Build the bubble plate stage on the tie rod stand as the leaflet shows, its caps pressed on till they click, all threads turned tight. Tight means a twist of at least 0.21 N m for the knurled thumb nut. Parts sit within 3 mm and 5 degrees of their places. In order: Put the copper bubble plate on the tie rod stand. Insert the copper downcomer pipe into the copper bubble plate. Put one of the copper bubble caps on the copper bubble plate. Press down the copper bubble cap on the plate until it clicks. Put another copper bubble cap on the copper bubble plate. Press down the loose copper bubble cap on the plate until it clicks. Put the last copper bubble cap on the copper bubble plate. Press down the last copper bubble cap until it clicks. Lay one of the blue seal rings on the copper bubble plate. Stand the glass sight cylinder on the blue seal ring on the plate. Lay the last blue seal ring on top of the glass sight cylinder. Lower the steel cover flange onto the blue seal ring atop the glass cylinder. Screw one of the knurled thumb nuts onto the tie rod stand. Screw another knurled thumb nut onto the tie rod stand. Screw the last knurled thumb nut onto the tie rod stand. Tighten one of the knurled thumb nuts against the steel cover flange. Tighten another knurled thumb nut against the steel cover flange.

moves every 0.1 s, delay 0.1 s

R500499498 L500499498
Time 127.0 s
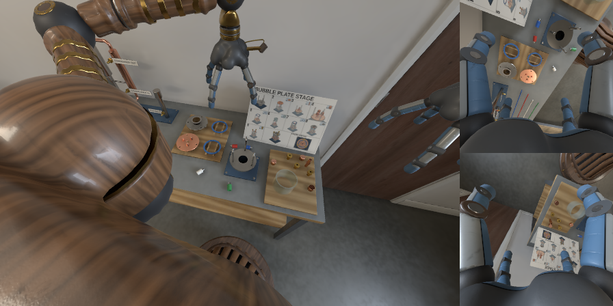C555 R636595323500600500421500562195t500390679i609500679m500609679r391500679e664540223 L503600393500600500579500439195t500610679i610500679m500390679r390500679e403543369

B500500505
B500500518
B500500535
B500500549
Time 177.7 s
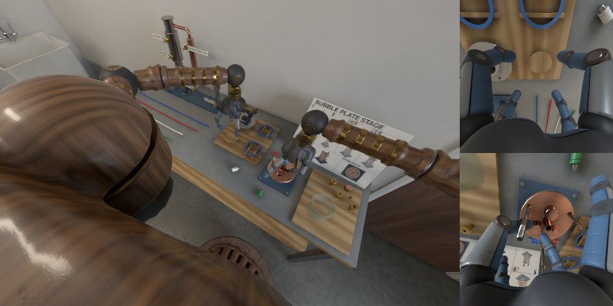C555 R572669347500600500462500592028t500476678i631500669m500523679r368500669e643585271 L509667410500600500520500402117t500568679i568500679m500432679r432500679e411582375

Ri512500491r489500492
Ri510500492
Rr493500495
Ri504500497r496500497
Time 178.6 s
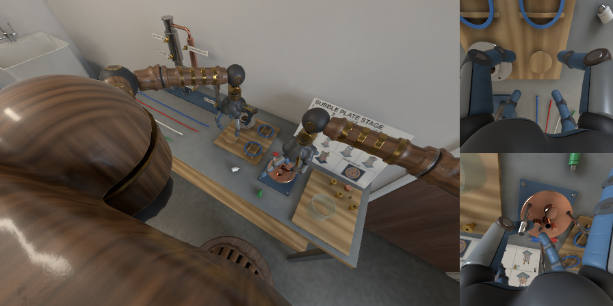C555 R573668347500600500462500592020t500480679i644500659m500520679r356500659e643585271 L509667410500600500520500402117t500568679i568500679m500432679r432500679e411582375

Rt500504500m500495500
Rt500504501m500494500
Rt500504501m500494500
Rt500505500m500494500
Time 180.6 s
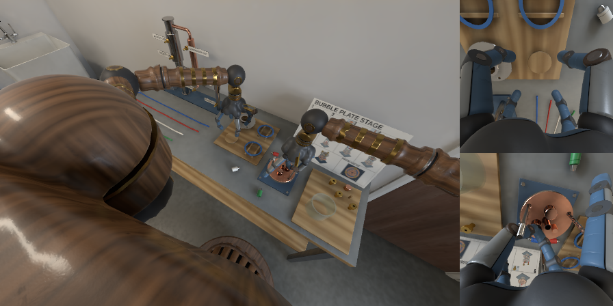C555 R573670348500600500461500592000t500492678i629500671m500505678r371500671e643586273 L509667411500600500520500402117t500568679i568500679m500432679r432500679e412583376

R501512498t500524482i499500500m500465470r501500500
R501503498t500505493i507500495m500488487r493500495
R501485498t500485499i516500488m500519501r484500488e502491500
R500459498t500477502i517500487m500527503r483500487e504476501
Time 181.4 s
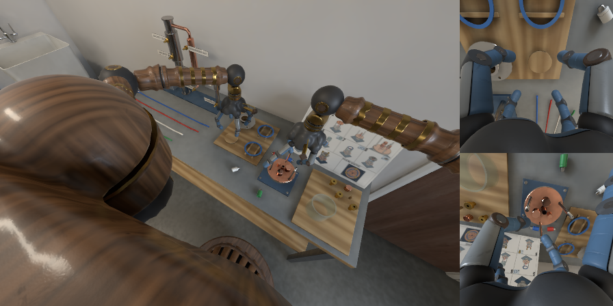C555 R573644347501600501466500594043t500469679i646500658m500531679r354500658e645572271 L509667410500600500520500402117t500568679i568500679m500432679r432500679e412583375

R523482494499512500500e510490488
R539497490499514500500e517501477
R551506486500515501500e522506467
R557514483500517501500e523511462
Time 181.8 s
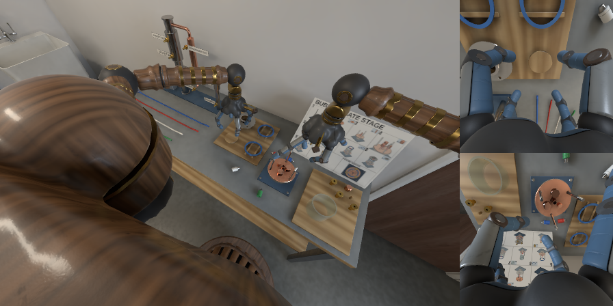C555 R588641343500600500485500599044t500468679i646500658m500531679r354500658e653570260 L509667410500600500520500402117t500568679i568500679m500432679r432500679e412582374

R560515483500518500500e520509463
R559518484500518499500e518509463
R558519485500517499500e515510465
R557521485500517500500e512514467
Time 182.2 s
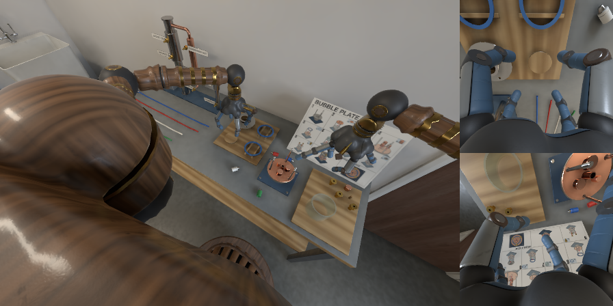C555 R611648337500600500510500600044t500468679i646500658m500531679r354500658e659573247 L509667410500600500520500402117t500568679i568500679m500432679r432500679e411582375

R557523485500518500500e510513469
R556525485500518499500e508512471
R550525486500516499500e505514477
R541523488500514499500e503513482
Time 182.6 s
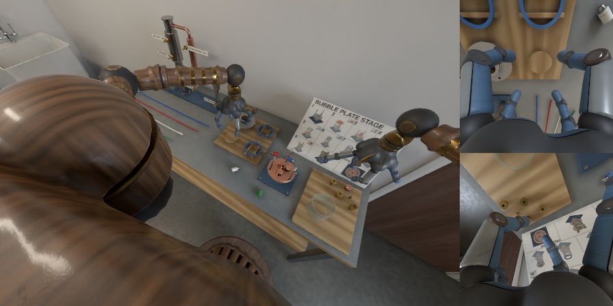C555 R636658331500600500536501593044t500468679i646500658m500531679r354500658e664578232 L508667410500600500520500402117t500568679i568500679m500432679r432500679e411582375

R527523492500512499500
R512525496501509499500
R502523498501506499500
R500517499
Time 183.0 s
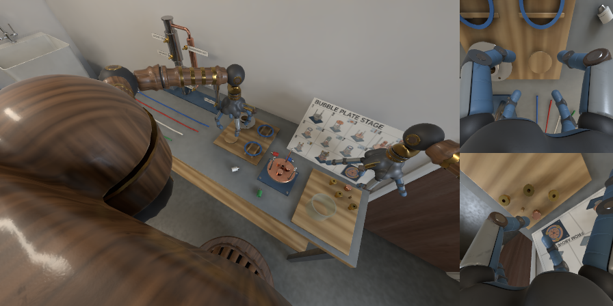C555 R646671328500600500552500585044t500468679i646500658m500531679r354500658e664586226 L508667410500600500520500402117t500568679i568500679m500432679r432500679e411582375

R499509499
R499503499
hold
hold
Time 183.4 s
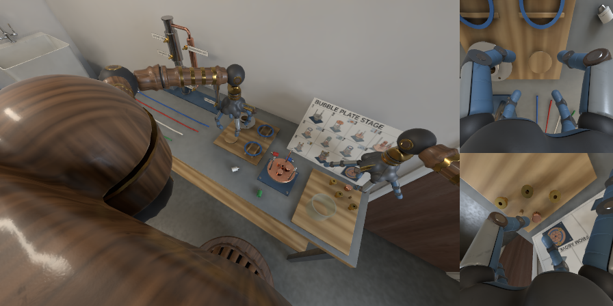C555 R646673328500600500552500585044t500468679i646500658m500531679r354500658e664588226 L508667410500600500520500402117t500568679i568500679m500432679r432500679e411582375

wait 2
R500506499
R500514499e498505504
R500523498
R500528498
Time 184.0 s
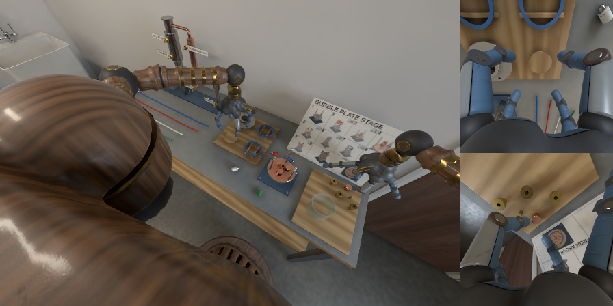C555 R646678329500600500552500585044t500468679i646500658m500531679r354500658e664590227 L509667410500600500520500402117t500568679i568500679m500432679r432500679e411582375

R500526499
R500519499
R500513498
R499509498
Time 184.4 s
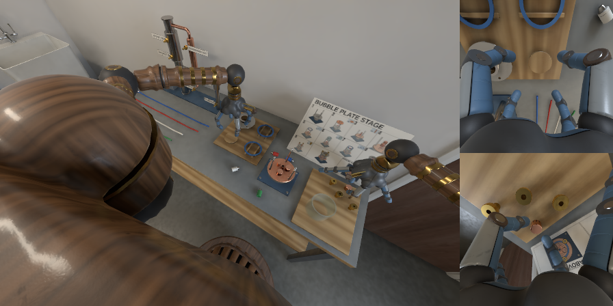C555 R646687328500600500552500585044t500468679i646500658m500531679r354500658e662595227 L508667410500600500520500402117t500568679i568500679m500432679r432500679e411582375

R500505499e499500503
R500501499
hold
hold
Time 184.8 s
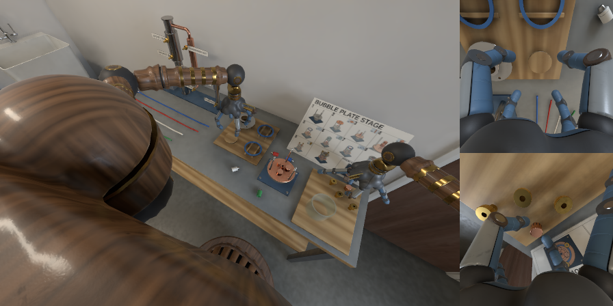C555 R646690328500600500552500585044t500468679i646500658m500531679r354500658e662596228 L508667410500600500520500402117t500568679i568500679m500432679r432500679e411582375

Rt500503500m500498500
Rt500508500m500492500
Rt500512500m500488500
Rt500512500m500488500
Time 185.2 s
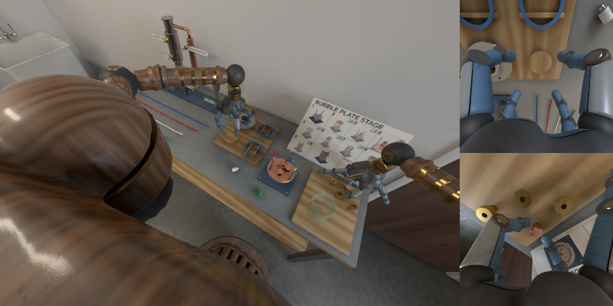C555 R646690328500600500552500585030t500475679i646500658m500525679r354500658e662596227 L508667410500600500520500402117t500568679i568500679m500432679r432500679e411582375

Rt500502499m500497499
Rt500504497i498500501m500493496r502500501
Rt500508495i494500505m500487493r506500505
Rt500510495i492500506m500486493r508500506
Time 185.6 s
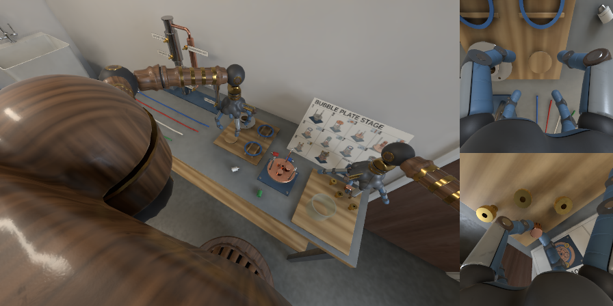C555 R646690328500600500552500585021t500479678i643500660m500520678r357500660e662596227 L508667410500600500520500402117t500568679i568500679m500432679r432500679e411582375

Ri492500506r508500506
Ri492500506r508500506
Ri492500505r508500505
Ri492500505r508500505
